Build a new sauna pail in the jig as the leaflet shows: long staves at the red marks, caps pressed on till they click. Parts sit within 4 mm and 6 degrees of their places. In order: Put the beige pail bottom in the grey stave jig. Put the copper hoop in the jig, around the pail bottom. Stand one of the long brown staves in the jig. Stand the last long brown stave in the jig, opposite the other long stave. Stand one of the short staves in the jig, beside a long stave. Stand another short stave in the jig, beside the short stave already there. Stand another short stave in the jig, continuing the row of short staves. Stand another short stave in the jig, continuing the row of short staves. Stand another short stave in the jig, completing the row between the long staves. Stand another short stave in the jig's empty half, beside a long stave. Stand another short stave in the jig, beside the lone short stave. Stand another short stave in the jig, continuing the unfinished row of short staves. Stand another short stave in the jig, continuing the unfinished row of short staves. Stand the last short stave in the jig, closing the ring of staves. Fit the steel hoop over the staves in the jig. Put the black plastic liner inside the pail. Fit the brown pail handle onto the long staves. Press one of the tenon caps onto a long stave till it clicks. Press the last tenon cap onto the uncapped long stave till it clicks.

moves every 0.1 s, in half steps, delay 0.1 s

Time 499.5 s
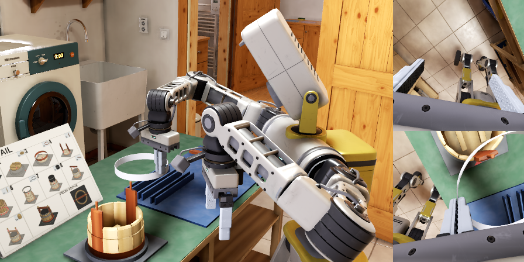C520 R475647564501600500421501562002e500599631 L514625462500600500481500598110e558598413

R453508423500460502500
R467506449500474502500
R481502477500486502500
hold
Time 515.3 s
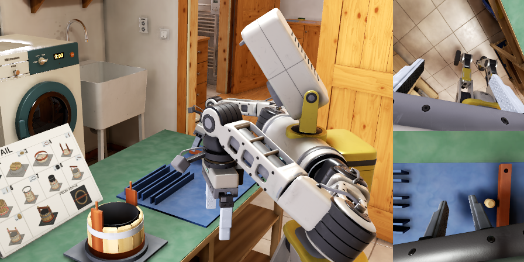C520 R503687713465593513534499594035e580628662 L514625462500600500481500598110e558598413

R524520605502528507500e451508509
R517514576503520505500
R506506545503512503503
R500500518
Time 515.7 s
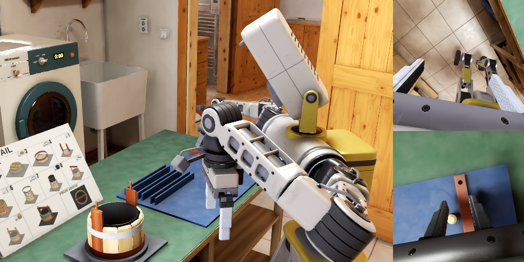C520 R508691733464591521550500586036e570630663 L514625462500600500481500598110e558598413

hold
hold
hold
hold
hold
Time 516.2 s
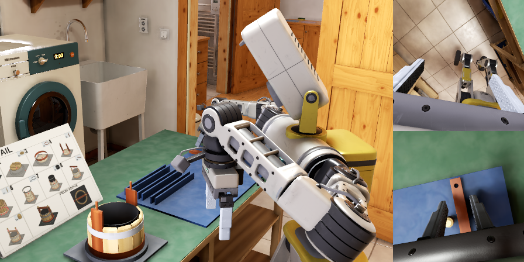C520 R508691734464591522551500586038e569630663 L514625462500600500481500598110e558598413

R498520500
R498540500
R498548500500502500500
R498544500
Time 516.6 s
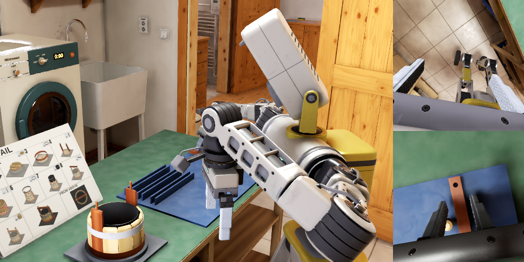C520 R508697734464591522551500586038e567631663 L514625462500600500481500598110e558598413

R500526500
R500508500500500500462
hold
hold
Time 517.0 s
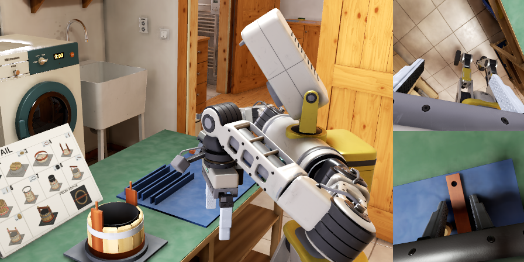C520 R508701734464591522552500585024e565633663 L514625462500600500481500598110e558598413

hold
R500496500
R502478500
R501458496
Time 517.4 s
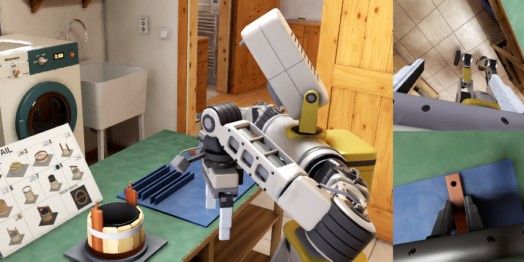C520 R508701734464591522552500585021e565633663 L514625462500600500481500598110e558598413

R493440480500494500500e533482500
R482432456500488500500e542484498
R467444424500482500500e549486493
R456460395500474500500e545492492
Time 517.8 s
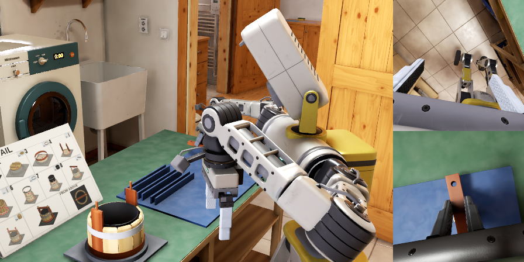C520 R505688727463590520547499588021e572629663 L514625462500600500481500598110e558598413

R451470381498470500500
R450472377498470500500
R450474375498468500500e513494497
R450472377498468501500e504498499
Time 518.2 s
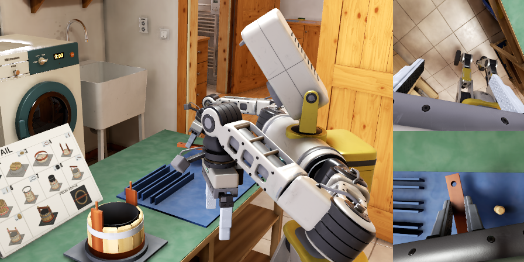C520 R496681705460591514530499595021e580627662 L514625462500600500481500598110e558598413

R450472377498468501500e493496502
R450472377498468500500e482494506
R450472377498470500500e469492509
R450474377498470500500e465492510
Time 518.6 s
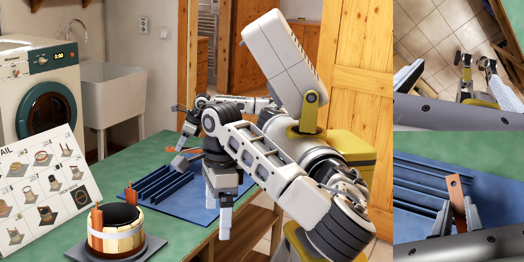C520 R484674676458591502504499600021e579626662 L514625462500600500481500598110e558598413

R452472377498468500500e450490511
R452470377500468500500e440488510
R452472377500470500500e436488509
R452472377498470500500
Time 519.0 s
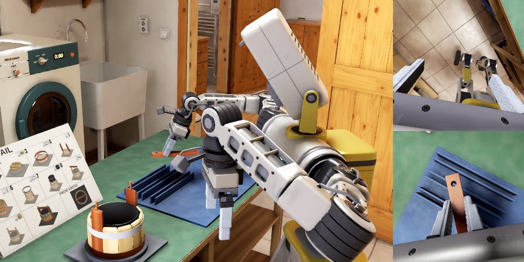C520 R474668649459591493481499598021e569623664 L514625462500600500481500598110e558598413

R453472380498470500500
R453472380500470500500
R454472378500470500500
R453470380498470501500
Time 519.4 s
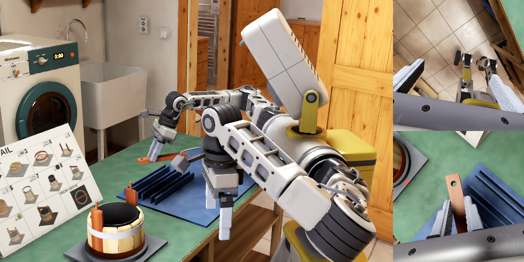C520 R464663626461591485462499592021e551619665 L514625462500600500481500598110e558598413

R453470381498470501500
R453470380500470500500
R453470380500470500500e397468448
R455472380500470500500e404466440
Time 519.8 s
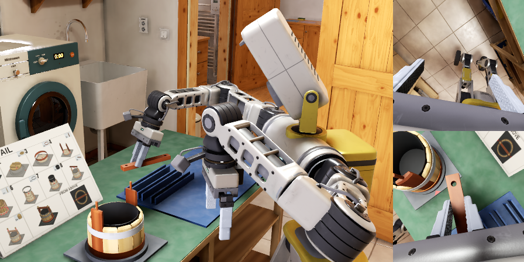C520 R453656596467591475440500580021e528613658 L514625462500600500481500598110e558598413

R455470380500470502500e410466431
R455470380500470502500
R456472384498470501500
R460476392498472500500
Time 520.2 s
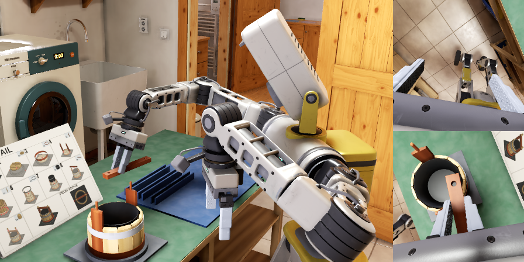C520 R443649570473591468423500564021e508606643 L514625462500600500481500598110e558598413

R469480416500478500500
R479486443500486502500
R488492474
hold
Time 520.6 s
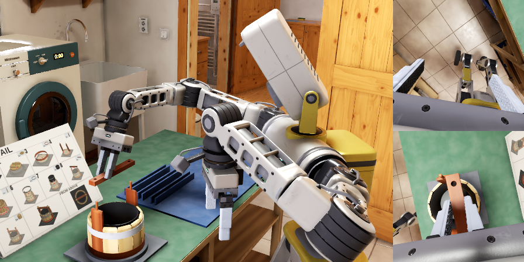C520 R437646554478591465415500553021e497603628 L513625462500600500481500598110e558598413

R500498500500500500500
hold
R500502498
R502508490
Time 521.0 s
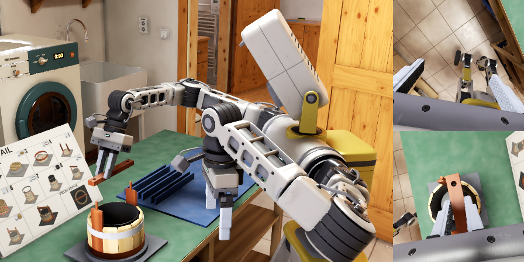C520 R437645553478591464415500552021e496603627 L514625462500600500481500598110e558598413

R507514479
R510522465
R514528458
R512530466
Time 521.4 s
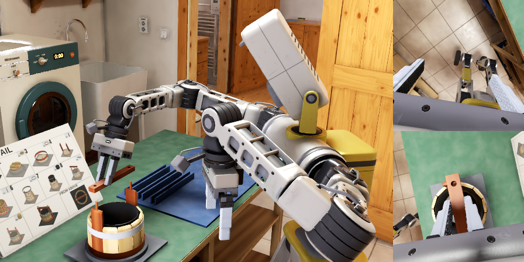C520 R438648549478591464415500552021e495604625 L514625462500600500481500598110e558598413

R506526483
R501518494
R500514498
R500514500
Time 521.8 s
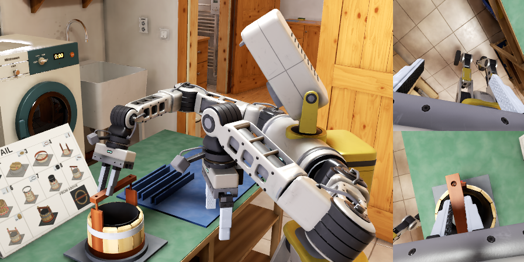C520 R440654544478591464415500552021e494606622 L514625462500600500481500598110e558598413

R500516500
R500524500
R500532500
R500522500
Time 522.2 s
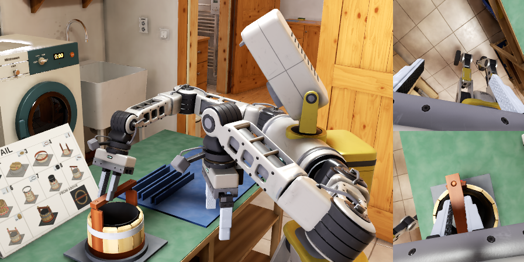C520 R440659544478591464415500552021e493607623 L514625462500600500481500598110e558598413

R500508500
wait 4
R500502502
hold
hold
hold
R500502500500500500515
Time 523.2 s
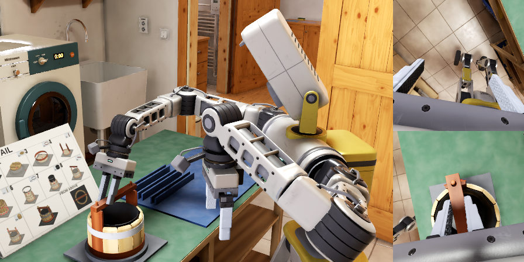C520 R440661544478591464415500552021e493609623 L514625462500600500481500598110e558598413

hold
hold
hold
R500488500
